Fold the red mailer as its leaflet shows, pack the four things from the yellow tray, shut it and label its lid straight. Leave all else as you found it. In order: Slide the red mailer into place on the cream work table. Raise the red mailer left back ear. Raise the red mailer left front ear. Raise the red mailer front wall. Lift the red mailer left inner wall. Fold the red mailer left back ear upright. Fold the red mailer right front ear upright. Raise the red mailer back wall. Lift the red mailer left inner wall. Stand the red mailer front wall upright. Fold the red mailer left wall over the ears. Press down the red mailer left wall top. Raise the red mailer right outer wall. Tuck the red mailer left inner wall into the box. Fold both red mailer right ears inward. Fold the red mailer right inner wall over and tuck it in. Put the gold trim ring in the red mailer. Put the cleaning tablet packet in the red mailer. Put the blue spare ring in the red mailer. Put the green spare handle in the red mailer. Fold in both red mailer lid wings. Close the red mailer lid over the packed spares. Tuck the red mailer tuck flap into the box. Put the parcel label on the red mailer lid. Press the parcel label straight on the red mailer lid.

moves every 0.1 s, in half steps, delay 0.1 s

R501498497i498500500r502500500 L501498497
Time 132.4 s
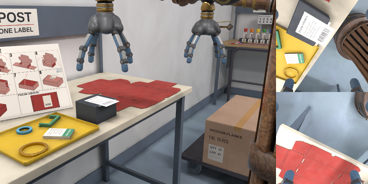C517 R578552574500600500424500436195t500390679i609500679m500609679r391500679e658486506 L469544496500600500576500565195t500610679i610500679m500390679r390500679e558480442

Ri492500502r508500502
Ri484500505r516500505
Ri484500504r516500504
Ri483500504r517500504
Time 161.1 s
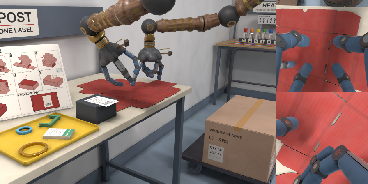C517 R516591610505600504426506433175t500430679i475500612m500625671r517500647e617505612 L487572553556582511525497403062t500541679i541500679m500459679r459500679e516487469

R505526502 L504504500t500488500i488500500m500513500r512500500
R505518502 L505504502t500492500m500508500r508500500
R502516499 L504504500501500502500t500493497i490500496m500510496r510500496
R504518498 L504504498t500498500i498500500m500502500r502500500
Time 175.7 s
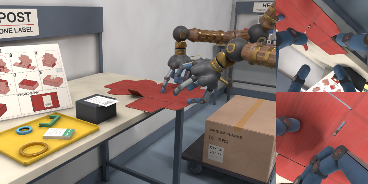C517 R556597605504600505425506435174t500434677i475500612m496628670r517500647e656528613 L547577520447567552548575454080t500550679i550500679m500450679r450500679e639525395

hold
hold
L501500502
L500500504
L500500504
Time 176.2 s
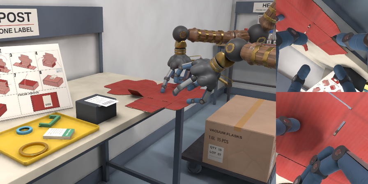C517 R555597605504600505424506435174t500434677i475500612m496628670r517500647e656528613 L546577520447567552548574453080t500550679i550500679m500450679r450500679e638526395

hold
hold
L497528506
L493556513
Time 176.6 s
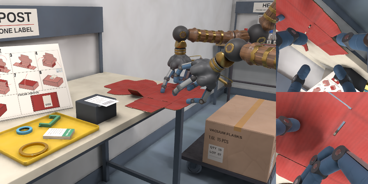C517 R555597605504600505424506435174t500434677i475500612m496628670r517500647e656528613 L546577521447567552548574453080t500550679i550500679m500450679r450500679e638526396

L492564518
L486558521498500501500
L475544525
L463530529e466526534
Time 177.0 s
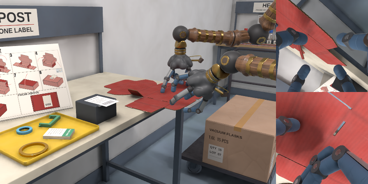C517 R555597605504600505424506435174t500434677i475500612m496628670r517500647e656528613 L544590525447567552547574453080t500550679i550500679m500450679r450500679e637530401

L462514530e464524531
L467502527
L473494522
L480488518
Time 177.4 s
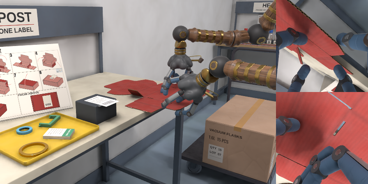C517 R555597605504600505424506435174t500434677i475500612m496628670r517500647e656528613 L536594531447567552547574453080t500550679i550500679m500450679r450500679e630535409

L489476508
L496464502
L503460501
L506462506
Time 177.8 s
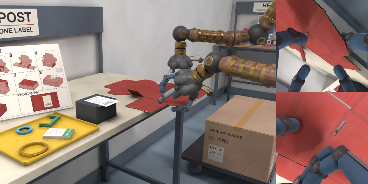C517 R555597605504600505424506435174t500434677i475500612m496628670r517500647e656528613 L533590533447567552547574453081t500550679i550500679m500450679r450500679e628536411

L509464513t500499500
L514466517
L516472521
L518476524
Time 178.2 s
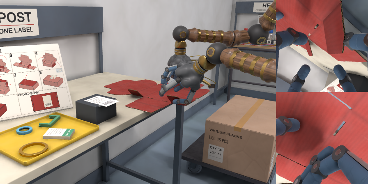C517 R555597605504600505424506435174t500434677i475500612m496628670r517500647e656528613 L535582536447567552547574453081t500550679i550500679m500450679r450500679e629537412

L521482525t500498499
L522486529
L523492531
L524498532e492508514
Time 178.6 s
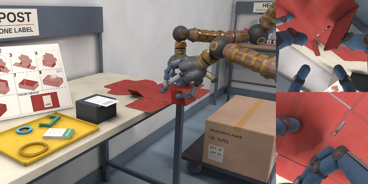C517 R555597605504600505424506435174t500434677i475500612m496628670r517500647e656528613 L539578541447567552547574453080t500550679i550500679m500450679r450500679e629538415

L522504529t500499500
L525506525
L545496507
L566488491
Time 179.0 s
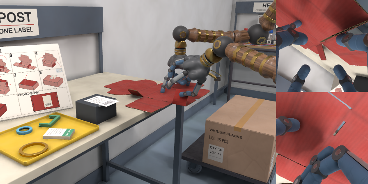C517 R555597605504600505424506435174t500434677i475500612m496628670r517500647e656528613 L544578547447567552547574453079t500549678i550500679m500450679r450500679e628540418

L575502491t500501501
L574526503t500502501
L563546516
L547558524
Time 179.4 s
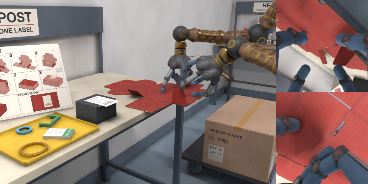C517 R555597605504600505424506435174t500434677i475500612m496628670r517500647e656528613 L559579546447567552547574453079t500549679i550500679m500450679r450500679e633537413

L521562534
L497560540
L477540537
L465516533
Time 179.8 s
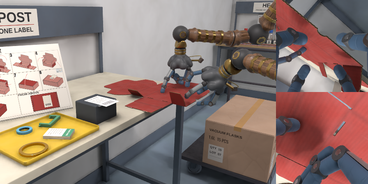C517 R555597605504600505424506435174t500434677i475500612m496628670r517500647e656528613 L564592554446567552547575453080t500550679i550500679m500450679r450500679e633539418

L466498525e477514529
L476488518e481510519
L489476508e490504507
L498464501
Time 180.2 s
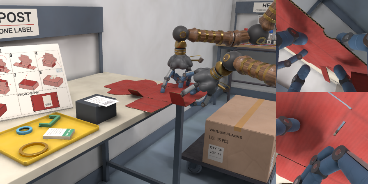C517 R555597605504600505424506435174t500434677i475500612m496628670r517500647e656528613 L557594560447567552547574453080t500550679i550500679m500450679r450500679e629542425

L498460501t500498499
L496462505
L490464507t500496498
L489464508t500494498
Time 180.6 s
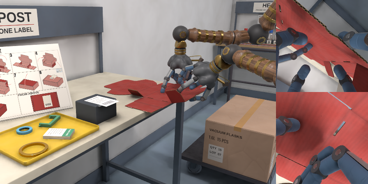C517 R555597605504600505424506435174t500434677i475500612m496628670r517500647e656528613 L556586560447567552547574453084t500554680i550500679m500450679r450500679e628542426

L485468510t500492498
L482470512t500490498
L479472516t500489497
L478476519t500488497
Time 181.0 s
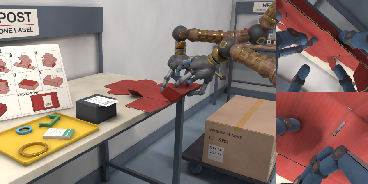C517 R555597605504600505424506435174t500434677i475500612m495628670r517500647e656528613 L553580562447567552547574453086t500556680i550500679m500450679r450500679e627543429

L475482521t500488497
R506518499 L475486521t500488497
L483492511t500488497
hold
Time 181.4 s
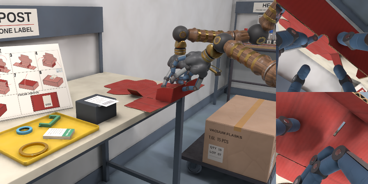C517 R555597605504600505424506435174t500434677i475500612m495628669r517500647e656528613 L548577566447567552548574453081t500551679i550500679m500450679r450500679e624545435

hold
L500500500
L504502495t500495499
L524510473
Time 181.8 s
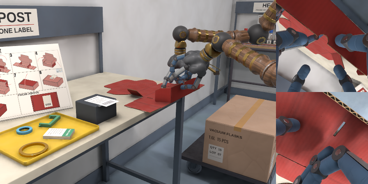C517 R555597605504600505424506435174t500434677i475500612m495628669r517500647e656528613 L547576567447567552548574453077t500546678i550500679m500450679r450500679e624545436

L546518446t500497499
L542510422t500499500
L526498410t500501500e529466411
L505496409t500503501e522464415
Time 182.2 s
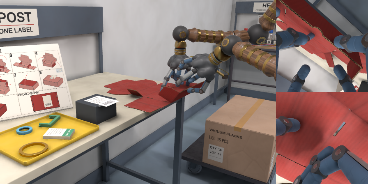C517 R555597605504600505424506435174t500434677i475500612m495628669r517500647e656528613 L555578554447567552548574453074t500544677i550500679m500450679r450500679e629541424

L485498410t500505501
L465502414t500505501
L456506419
L451508422
